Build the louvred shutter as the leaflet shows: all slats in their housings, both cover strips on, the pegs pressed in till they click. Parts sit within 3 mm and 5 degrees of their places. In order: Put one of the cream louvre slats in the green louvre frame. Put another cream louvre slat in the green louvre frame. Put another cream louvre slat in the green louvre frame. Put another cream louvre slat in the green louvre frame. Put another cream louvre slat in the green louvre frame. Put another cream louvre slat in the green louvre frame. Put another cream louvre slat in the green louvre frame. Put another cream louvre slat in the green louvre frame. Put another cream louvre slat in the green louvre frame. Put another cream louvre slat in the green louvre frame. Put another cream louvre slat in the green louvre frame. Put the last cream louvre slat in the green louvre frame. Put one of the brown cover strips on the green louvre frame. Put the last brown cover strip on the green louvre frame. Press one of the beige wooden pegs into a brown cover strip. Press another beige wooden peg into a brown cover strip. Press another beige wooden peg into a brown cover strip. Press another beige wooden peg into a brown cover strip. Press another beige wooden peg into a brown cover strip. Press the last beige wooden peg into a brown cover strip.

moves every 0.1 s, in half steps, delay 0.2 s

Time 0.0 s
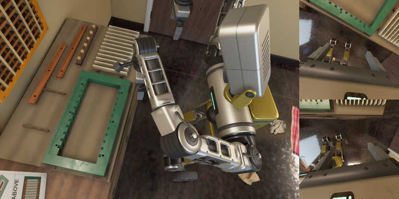C562 R546650418500600500495500600110e607615452 L511669356500600500495500600110e537627289

hold
B500500496
B500500486
B500500472
R502500502 B500500458
L500500502 B500500447
B500500438
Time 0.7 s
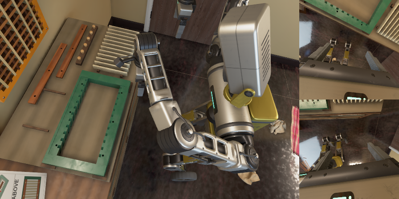C562 R550650422500600500500500600110e611615452 L512669361500600500500500600110e535627292

L502500502 B500500431
B500500426
B500500425
R502500500 B500500427
B500500432
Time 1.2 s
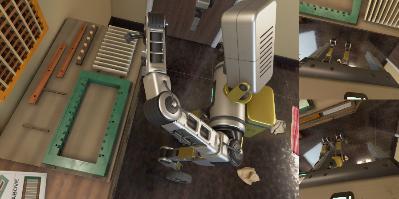C562 R572651434500600500525500597110e637615449 L521669386500600500525500597110e526627312

R500500500 B500500439
B500500449
B500500461
R498500500 B500500474
L498500498 B500500488
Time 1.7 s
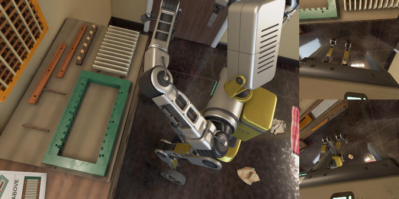C562 R594651441500600500547500589110e662615439 L533669405500600500546500589110e521627334

R496500500 B507500497
B520500501
R496500502 B536500501
B548500501
L496502502 B554500500
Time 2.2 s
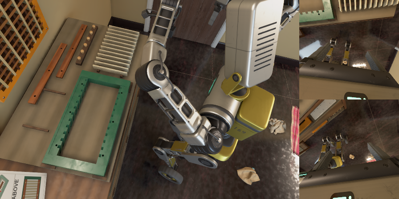C562 R593650444500600500549500587110e664615439 L531669410500600500549500587110e518627339

B552500500
B544500500
B531500501
B514500501
B502500505
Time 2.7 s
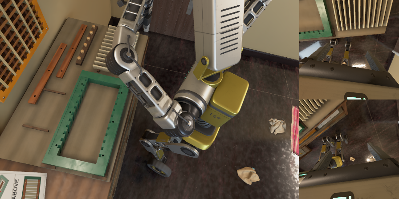C562 R569651457500600500549500587110e641615452 L507670423500600500549500587110e495627352

B498500514
B499500526
R496502500 L496502500 B500500539
B500500550
R498500498 B500500559
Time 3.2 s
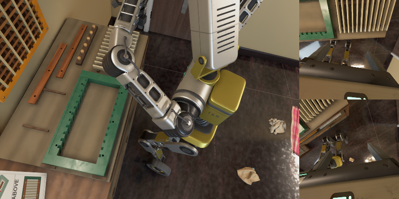C562 R563650457500600500544500590110e634615456 L502669419500600500544500590110e492627350

L500500498 B501500566
L498500498 B501500572
B500500576
B500500578
B500500577
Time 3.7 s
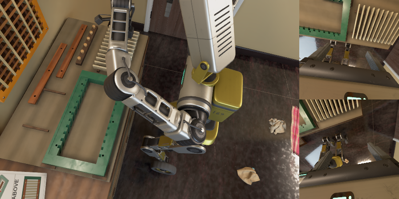C562 R539651449500600500522500598110e610614465 L490669398500600500522500598110e496627330

B500500575
B500500571
B500500565
B500500557
B500500548
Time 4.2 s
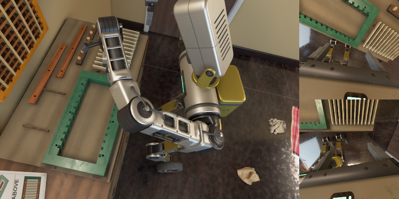C562 R516651433500600500494500600110e579614468 L482669371500600500494500600110e507627306

L500500502 B500500537
B500500525
R502500502 B500500513
L500500502
hold
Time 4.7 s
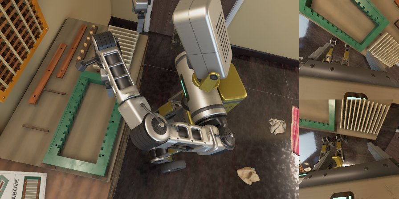C562 R505651423500600500479500598110e561614466 L481669356500600500479500598110e517627295

hold
L500500500
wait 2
R492522496500504500492 L518500488
R484548490502508500476 L538500476
R476572482502512500500 L554500464
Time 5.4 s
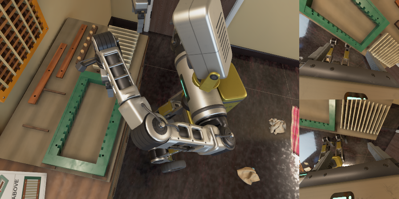C562 R505651423500600500480500598110e560615466 L482669356500600500479500598110e517627295

R470588478502516500484e470492492 L564500458
R466598476502518500500e462486486 L568498454
R466600476502520500484e452486482 L570498454
R466602478502518502500e438500488 L570500454
R466602478502518502484e426508488 L570500454
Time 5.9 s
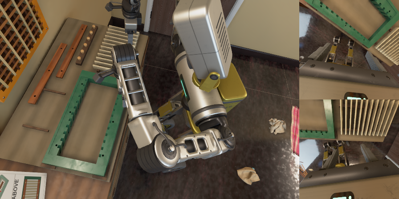C562 R498673418501600502493498600056e553613464 L498669346499600500479500598110e522625280

R464600476502518502500e420506480 L570500456
R464600476502518500486e414516478 L570500454
R466596478502518500500e416522476 L570500454
R470588480502516502494e422532480 L570498456
R476566484502512502500e440526484 L570498456
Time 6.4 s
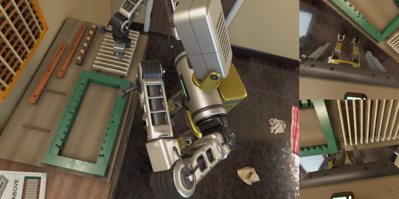C562 R489700412502600505510495599024e533614460 L517670333499600500479500598110e530624265

R484544488500510502500 L566500456
R492522494 L554500464
R496506498 L540500474
L522500486
hold
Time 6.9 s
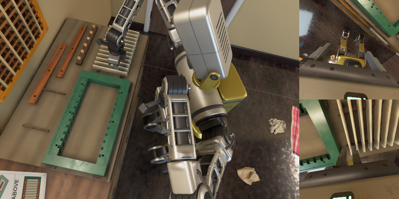C562 R484713409501600506519494598018e519619455 L533669323499600500479500598110e541625252

R500500500
hold
hold
hold
R500498504
R498496510502504502500
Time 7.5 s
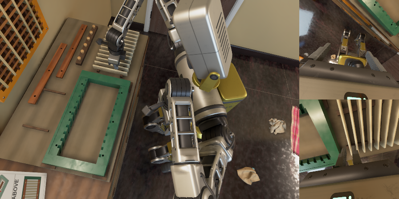C562 R484713409501600505519494598018e519619455 L535669322500600500479500598110e543625251

R496494516502506502500
R496490522500508502500
R496488528500510504500
R496486534500512504500
R496484538500514504500
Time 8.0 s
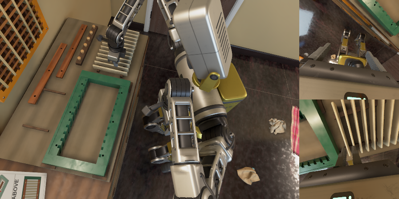C562 R484711413500600506524494597018e522620457 L535670322500600500479500598110e543625251

R498484542500516504500
R500486542498518504500
R504488542498518502500
R506490542496518502500
R508492540494518502500e544528536
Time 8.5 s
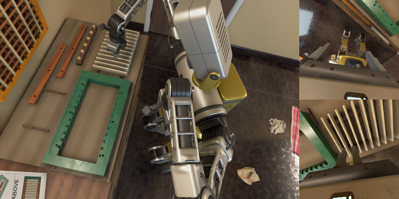C562 R483708423497600505538497593018e531622465 L535670322500600500479500598110e543625251

R512496534494518500500e540538536
R514500528492516500500e536544534
R514504522490514498500e534548532
R514508514490512498500e528552530
R512512506490508496500e518558526
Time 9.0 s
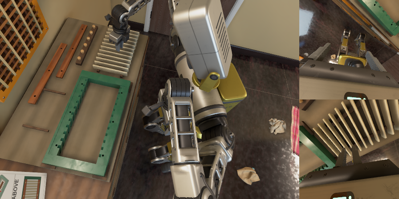C562 R486706432496600498552503585018e542631475 L535669322500600500479500598110e543625251

R512514498488506496500e510558520
R510516490488504496500e504564518
R508514480490500496500e494564514
R504514472490494494500e482560508 L500500500
R502512468492492494500e476556504
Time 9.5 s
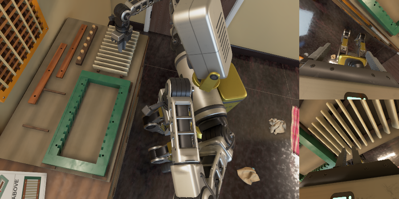C562 R489710432499599487557511581018e547646481 L535669322500600500479500598110e543625251

R500510466494490496500e470556502
R500506464496488496500e466548496
R496502462498486498500e460540492
R496500462500484498500e456532488 Le500500500
R494496462502482500500e454526486
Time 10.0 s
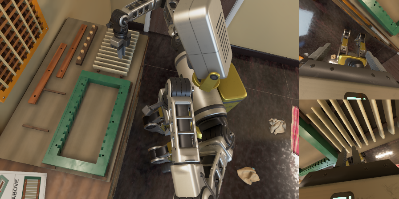C562 R489712423505598482550513585018e541661482 L535669322500600500479500598110e543625251

R492492464506482500500e450516484
R494490468508484500500e452510482
R492488474508484504500e458498482
R492488478510484504500e460498480
R492486480512486504500e460494480
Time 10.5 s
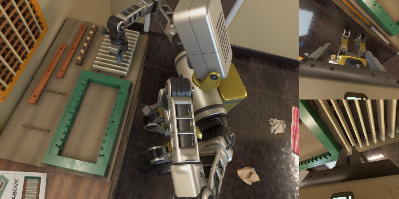C562 R488711414508599487536509593018e528667478 L535670322500600500479500598110e543625251

R492488482512486504500e464490482
R492486488510488504500e472484486
R492486492510490504500e476488486
R494488492510492504500e476488486
R496490494510494504500e482486488 Le500500500
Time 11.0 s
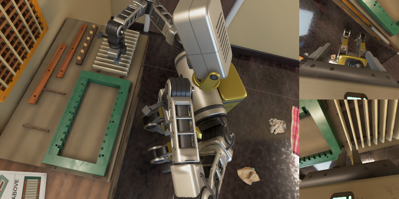C562 R485707410505600498524501597018e519665473 L535669322500600500479500598110e543625251

R496490496508494504500e488486492
hold
R498496498502498502500
hold
hold
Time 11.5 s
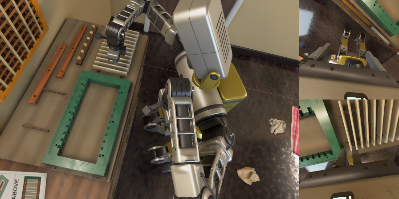C562 R484705408501600505519495598018e514662470 L535669322500600500479500598110e543625251

hold
R500524502
R500550504502500500500
R498574506
R498586506
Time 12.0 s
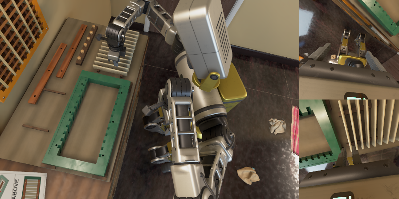C562 R484708408501600506519494598018e514662470 L535669322500600500479500598110e543625251

R500574504
R502552502
R502530502500500500500
R500514500
hold
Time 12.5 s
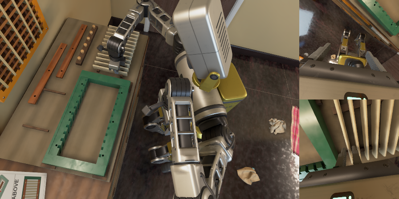C562 R484726410501600506519493598018e516668470 L535669322500600500479500598110e543625251

R500500500
R500500500500500500482
hold
hold
hold
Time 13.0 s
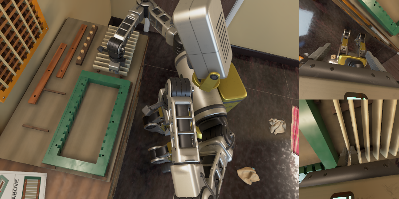C562 R484727410501600507519493598007e516668470 L535669322500600500479500598110e543625251

R500496500
R500476498
R498452494
R496430476496500500500e482476488
R490426454492500502500
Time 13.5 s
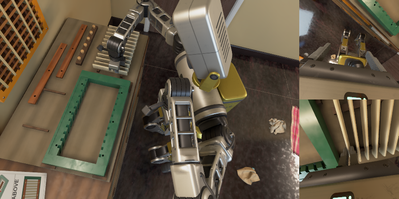C562 R484723409501600506519493598007e516668470 L535669322500600500479500598110e543625251

R484450424486500504500
R478482398482500504500
R476500386480500506500 L500500500
R476504384478500506500
R478502386478502506500e452502438
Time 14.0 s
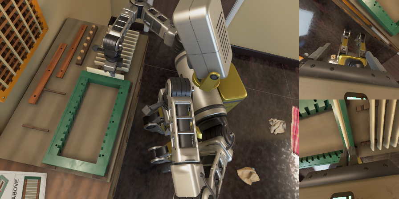C562 R480711391499600496519505598007e506664463 L535669322500600500479500598110e543625251

R476502386478502506500
R474502386478500508500
R476502384478500508500
R476502384476500508500
R476502386476500506500
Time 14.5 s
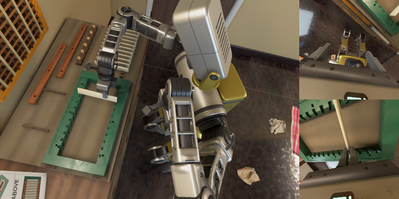C562 R474712360493597477518524595007e493666445 L535669322500600500479500598110e543625251

R476502386478502506500
R476502386478502508500
R474502386478500508500
R474502388478500508500
R476506392480502506500
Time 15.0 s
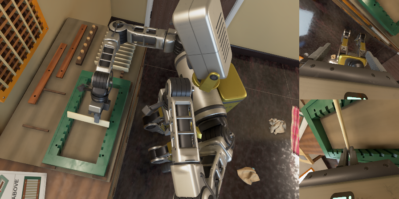C562 R468712329488590458517544588007e486670425 L535669322500600500479500598110e543625251

R478512404482502506500
R484520432488500504500
R490524460494500504500
R494516484
R498506496
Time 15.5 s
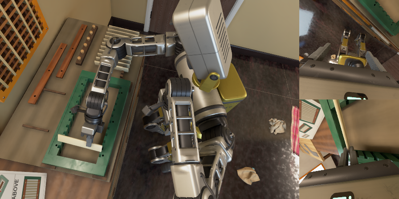C562 R463715305485583446516556581007e485675406 L535669322500600500479500598110e543625251

hold
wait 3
R496508498
R494516494
R496518492500500498500
R500512490
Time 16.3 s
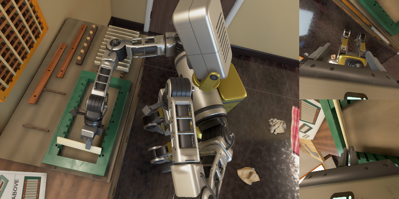C562 R462717303483582445515557581007e485677404 L535669322500600500479500598110e543625251

R506508494
R508504496
R506502498500498498500
R502502498500496494500
R500504498500494494500
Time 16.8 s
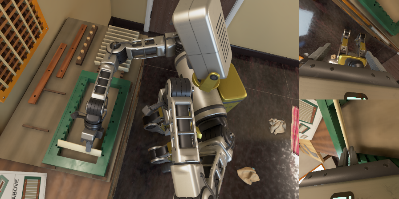C562 R462720301484582445516557581007e486678402 L535669322500600500479500598110e543625251

R500508496500496494500
R498516492500498496500
R496524486
R494526484
R494526484
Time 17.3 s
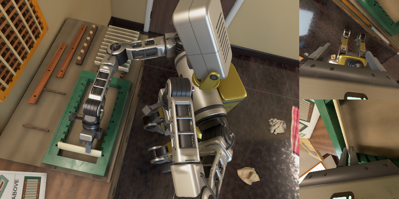C562 R462722300490582444516557581007e486679401 L535669322500600500479500598110e543625251

R496522488
R498514492
R500508496
hold
hold
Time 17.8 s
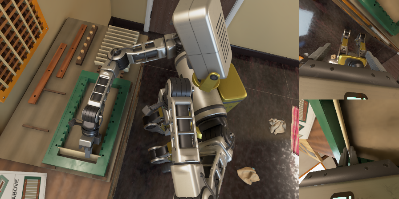C562 R461727296490582444515557581007e488682396 L535669322500600500479500598110e543625251

R500504500500500500511
hold
hold
hold
R500494502
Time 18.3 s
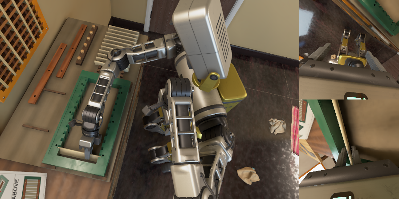C562 R461728296489582444515557581018e488682396 L535669322500600500479500598110e543625251

R502480512
R504464528
R510452552504500498500
R514452574508500498500
R518468592512500498500
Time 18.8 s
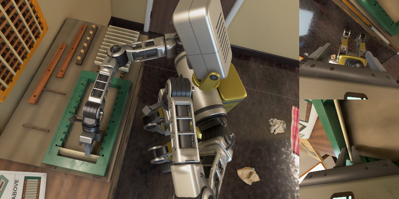C562 R462723301489583445516556581018e487680399 L535669322500600500479500598110e543625251

R522488604516500496500
R522498608518500496500
R522498608520498496500
R522498610520498496500
R522498610520500496500
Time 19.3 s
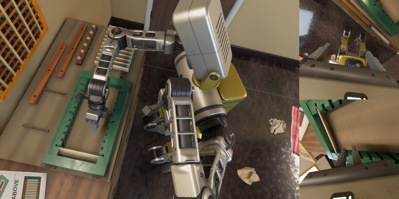C562 R467717326491589455517546587018e486675419 L535669322500600500479500598110e543625251

R522498610520500494500
R524498608520500494500
R522498610520500496500
R522498610518500496500e536480572
R522498610518500496500
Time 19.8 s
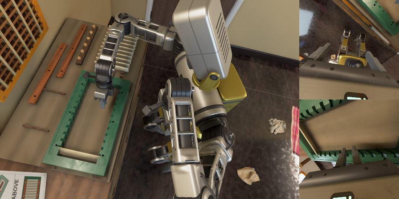C562 R473716355494596471518529594018e491671439 L535669322500600500479500598110e543625251

R522496610520500496500
R522496610520498494500
R522496610520498494500
R522496610520500496500
R522496608520500496500
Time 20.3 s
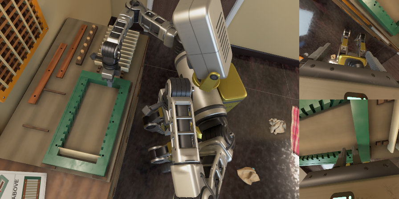C562 R479715385498599488518513597018e502667458 L535669322500600500479500598110e543625251

R522496602518500496500
R520496592516500496500
R514496570512500498500
R508498546508500498500
R504498524506500498500
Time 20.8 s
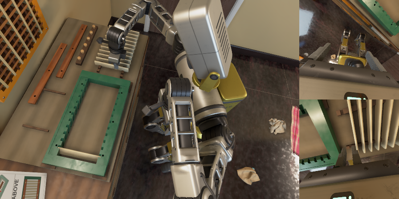C562 R485713411501600503519497598018e518665472 L535669322500600500479500598110e543625251

hold
hold
hold
hold
R500516500
R500534502
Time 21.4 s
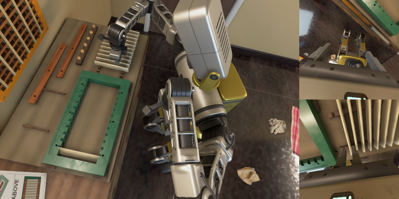C562 R486713416502600506519494598018e521664474 L535669322500600500479500598110e543625251

R500546504
R502550504
R502544502
R502532502
R500518500
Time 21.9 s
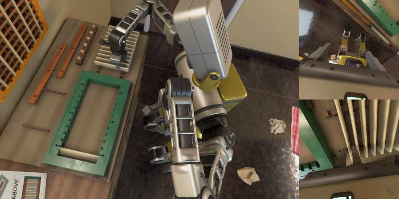C562 R486723416502600506519493598018e522666475 L535669322500600500479500598110e543625251

R500510500
R498504500
hold
R500500500
R500500500500500500482
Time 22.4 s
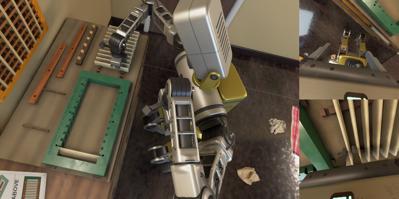C562 R486727417502600506519494598018e522668475 L535669322500600500479500598110e543625251

hold
hold
hold
R500496500
R500476498
R500452494
